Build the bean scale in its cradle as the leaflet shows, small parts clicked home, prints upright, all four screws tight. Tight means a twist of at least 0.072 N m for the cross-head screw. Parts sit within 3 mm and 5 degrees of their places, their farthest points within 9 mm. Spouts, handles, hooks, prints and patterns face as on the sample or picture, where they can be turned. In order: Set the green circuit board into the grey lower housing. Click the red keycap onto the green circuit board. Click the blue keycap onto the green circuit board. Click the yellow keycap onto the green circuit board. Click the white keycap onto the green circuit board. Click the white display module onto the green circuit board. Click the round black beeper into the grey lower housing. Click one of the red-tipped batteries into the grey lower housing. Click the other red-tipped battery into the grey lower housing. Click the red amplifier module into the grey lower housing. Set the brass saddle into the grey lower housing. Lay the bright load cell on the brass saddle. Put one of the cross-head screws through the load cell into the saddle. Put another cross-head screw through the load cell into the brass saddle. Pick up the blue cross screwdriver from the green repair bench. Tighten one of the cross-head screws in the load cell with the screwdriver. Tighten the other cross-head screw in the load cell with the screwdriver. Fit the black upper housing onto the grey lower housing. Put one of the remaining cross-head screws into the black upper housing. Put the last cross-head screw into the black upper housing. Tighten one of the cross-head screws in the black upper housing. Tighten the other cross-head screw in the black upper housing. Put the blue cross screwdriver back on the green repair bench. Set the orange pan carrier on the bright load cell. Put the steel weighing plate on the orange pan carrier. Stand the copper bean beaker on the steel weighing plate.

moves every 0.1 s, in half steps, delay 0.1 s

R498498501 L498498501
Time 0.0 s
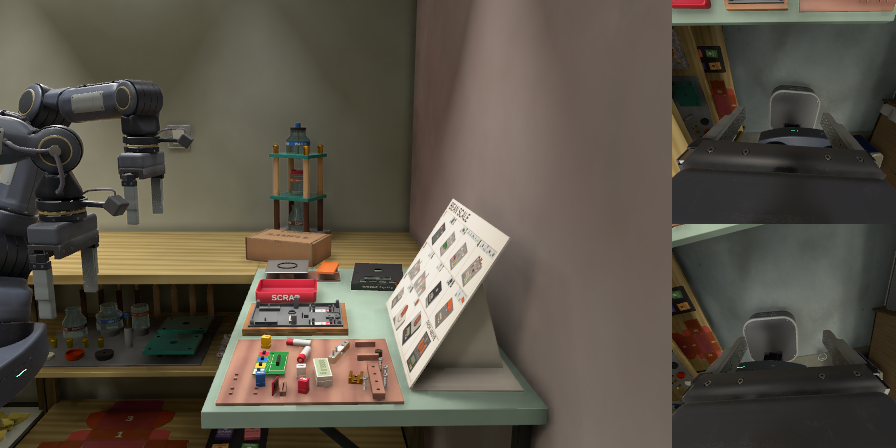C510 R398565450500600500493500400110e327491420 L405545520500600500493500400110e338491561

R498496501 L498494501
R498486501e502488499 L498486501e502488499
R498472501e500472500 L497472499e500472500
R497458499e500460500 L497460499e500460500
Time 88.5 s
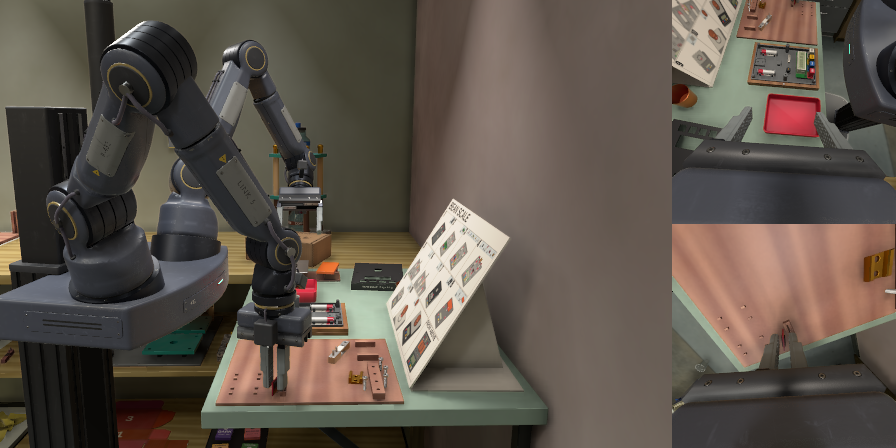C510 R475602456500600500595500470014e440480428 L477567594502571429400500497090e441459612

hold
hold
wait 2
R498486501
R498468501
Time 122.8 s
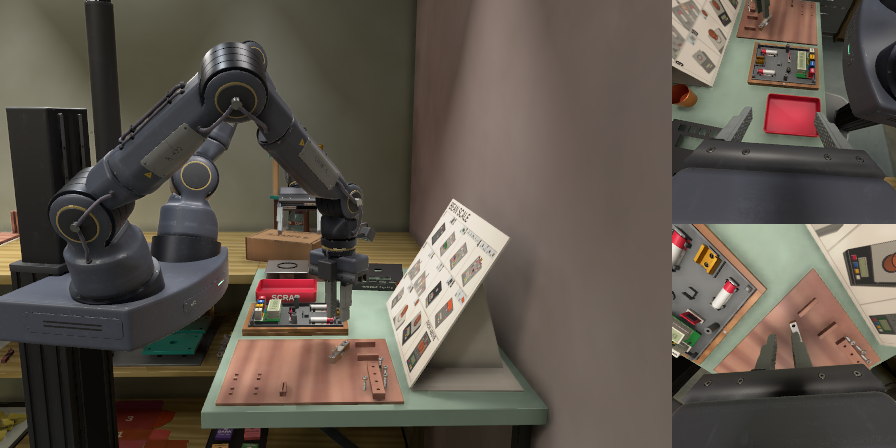C510 R501591500500600501583500445021e461482457 L477568594502571429400500497090e441460612

R501526458500468500500
R500522485
R497514499500498500500
hold
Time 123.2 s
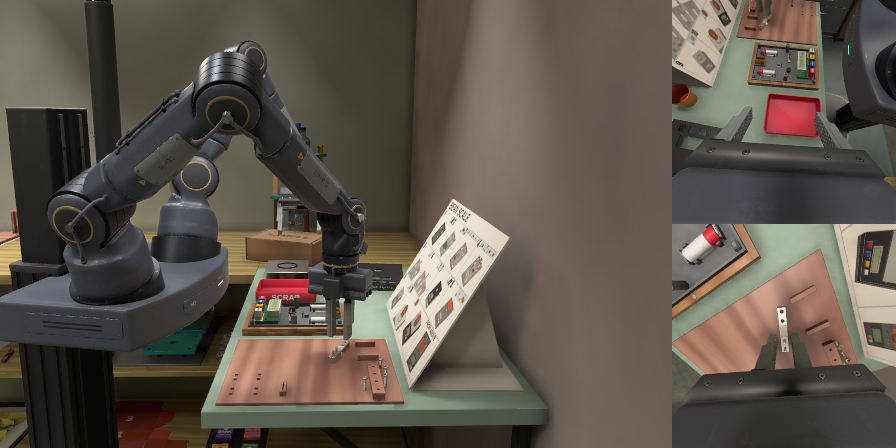C510 R502596492500600500593500462021e461486449 L477567594502571429400500497090e441460612

hold
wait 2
R499508498
R498518501
R498528501
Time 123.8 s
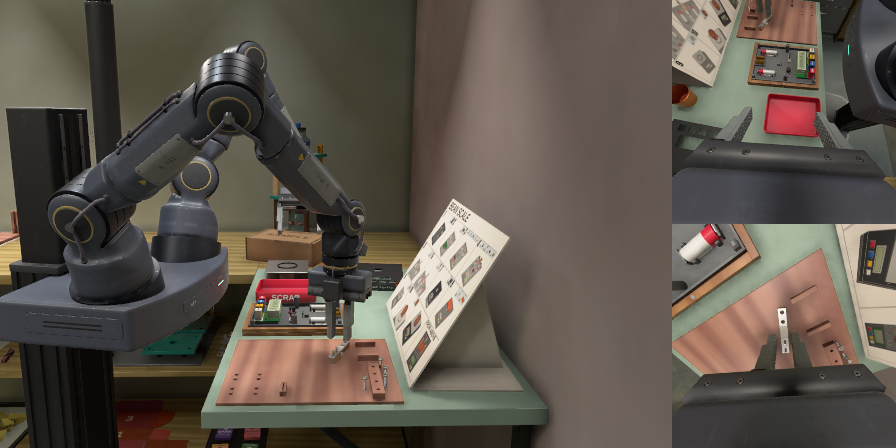C510 R502597493500600500593500462021e461487449 L477567594502571429400500497090e441460612

R498530501
R499526498
R497518499
R497508499
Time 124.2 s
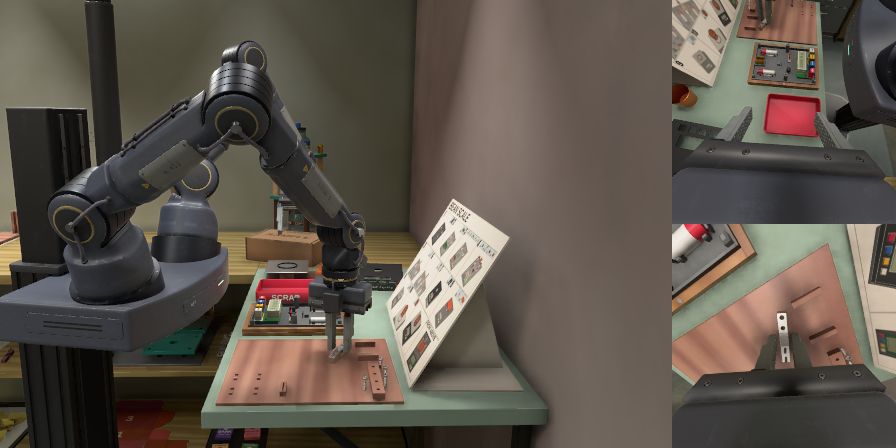C510 R502603493500600500593500462021e464490450 L477568594502571429400500497090e441460612

hold
hold
R499498498500500500479
hold
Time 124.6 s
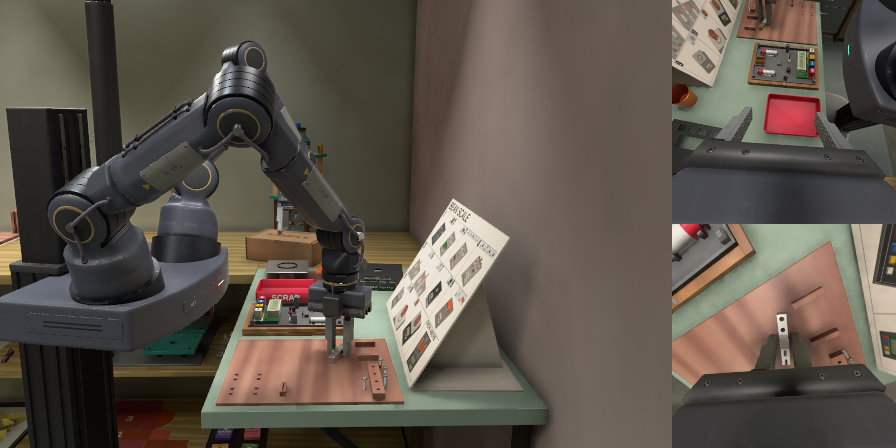C510 R502604493500600500593500462021e465491451 L477567594502571429400500497090e441460612

hold
hold
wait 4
R497484499
R496466502
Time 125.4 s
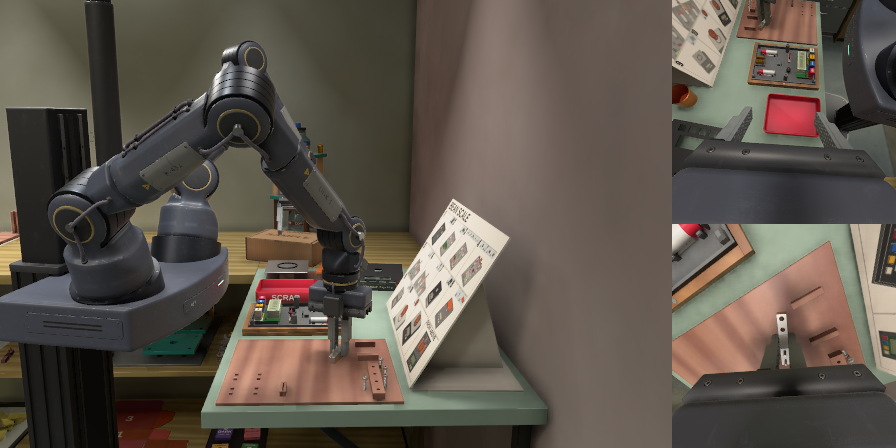C510 R502604493500600500593500462012e465491450 L477567594502571429400500497090e441460612

R496442506500504500500
R495432518500512500500
R488440553500538500500
R480460589500564500500
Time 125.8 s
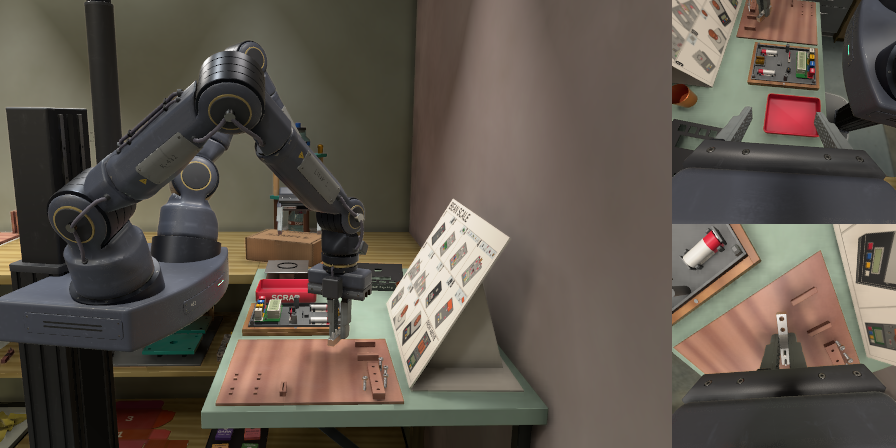C510 R501594494500600500591500459012e461485451 L477567594502571429400500497090e441460612

R473478614500582500500e510478589
R471488624500588500500e513486599
R471500624500588500500
R474510620500588500500
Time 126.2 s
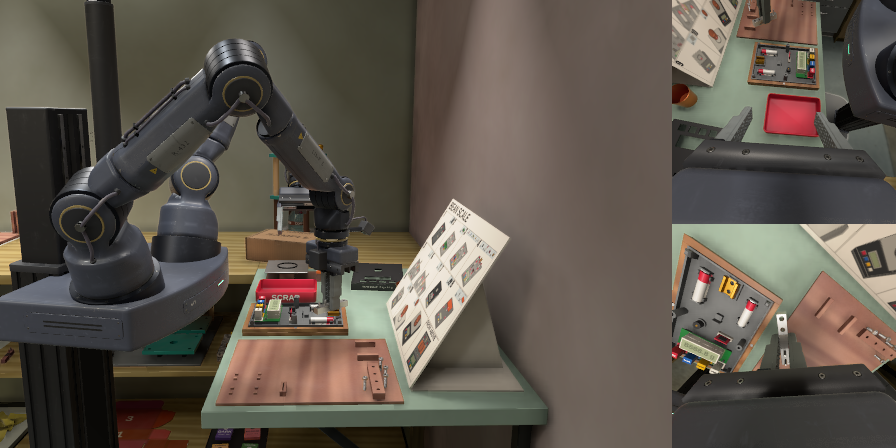C510 R497589516500600500558500419012e462480467 L477568594502571429400500497090e441460612

R476520604502576499500
R480526580502560499500
R488528542502534499500
R494526516
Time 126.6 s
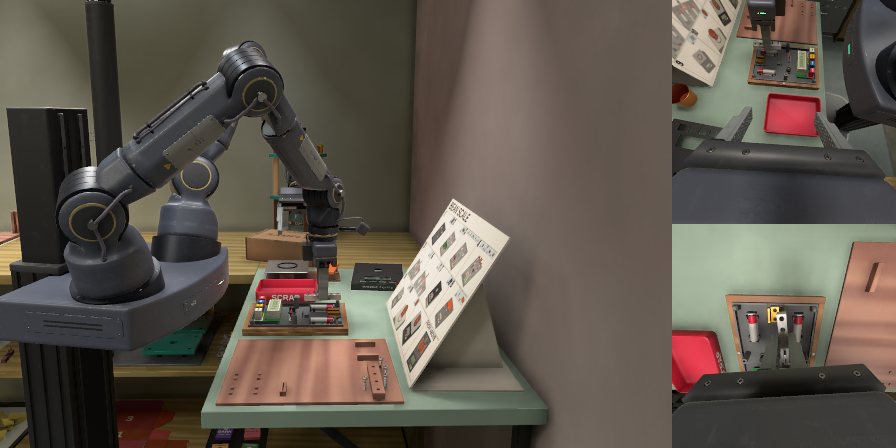C510 R493592536500600500514500401012e463481488 L477568594502571429400500497090e441460612

R499516498500502500500
hold
hold
hold
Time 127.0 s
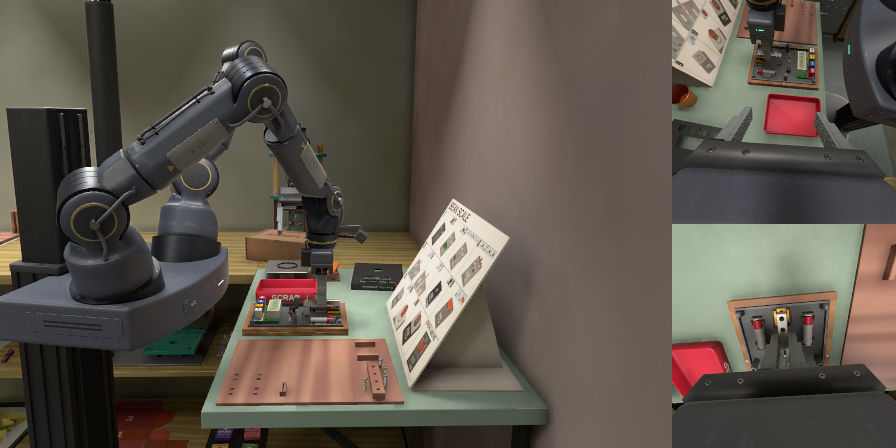C510 R492596539500600500503500400012e464483491 L477567594502571429400500497090e441460612

R497498499
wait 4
R497500499
R499504498499500498500
R499506498
R499508498
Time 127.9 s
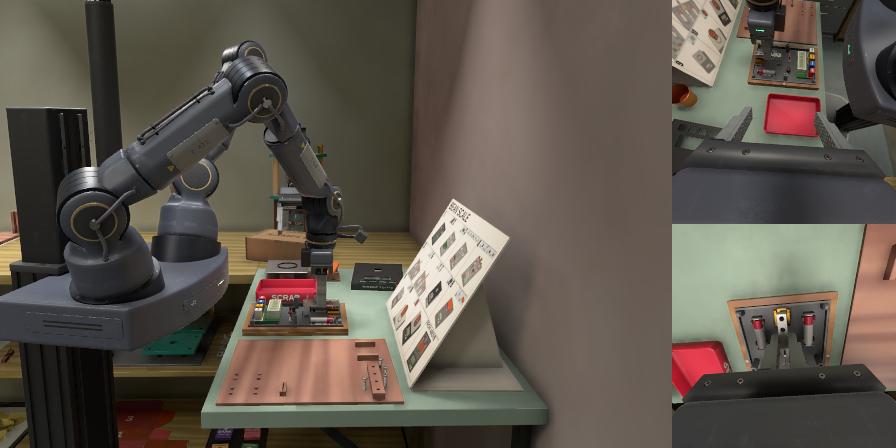C510 R492596540500600500503500400012e464483492 L477568594502571429400500497090e441460612

R497510499
R497512499
R497512499
R497510499
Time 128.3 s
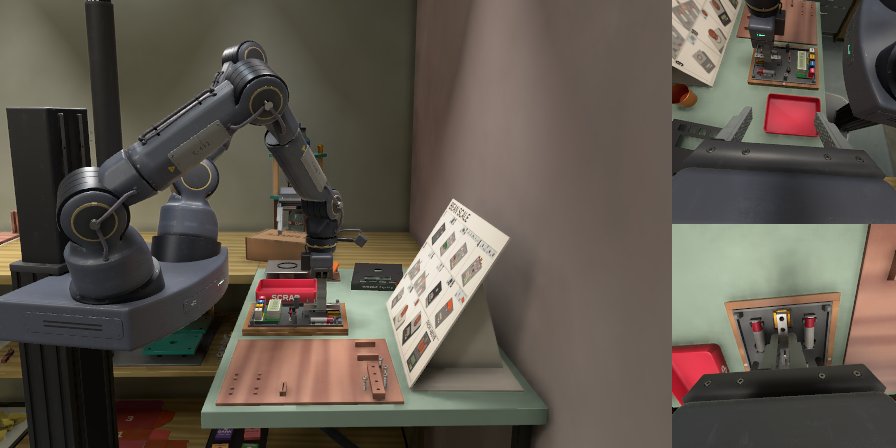C510 R492599540500600499503499400012e464484493 L477568594502571429400500497090e441460612

R497508499
R497506499
hold
R497500499
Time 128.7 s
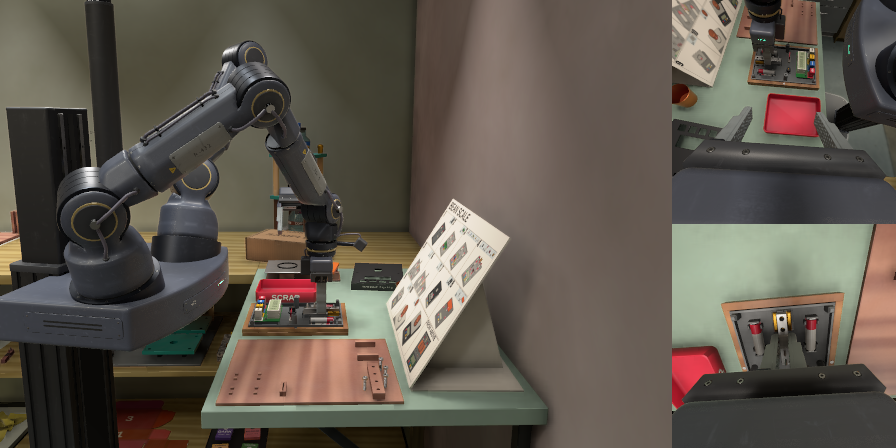C510 R492601540500600499503499400012e465485494 L477568594502571429400500497090e441460612

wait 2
R497500497500500500510
R497500497500500500508
hold
R499500498
R499496498
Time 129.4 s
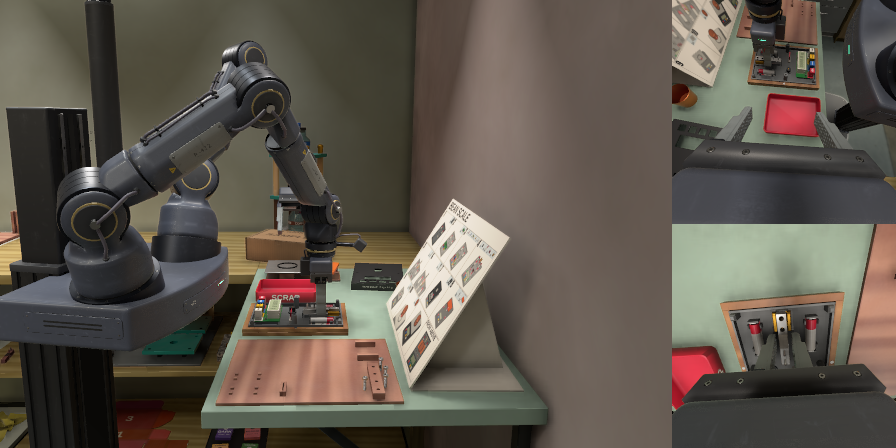C510 R492601539500600499503499400020e465485494 L477568594502571429400500497090e441460612

R497480499
R499464494
R508450473
R519450444
